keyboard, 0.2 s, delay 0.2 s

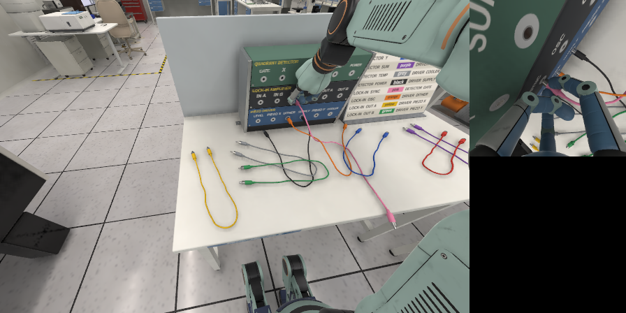R 211 273 503, -6 88 48, 13 48 -87, 18, tips 0 29 108, 11 4 143, -9 5 143. Base. Head -9 49. Camera 1276, 0 75 66, 100 0 0

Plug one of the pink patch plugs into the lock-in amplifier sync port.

> x4
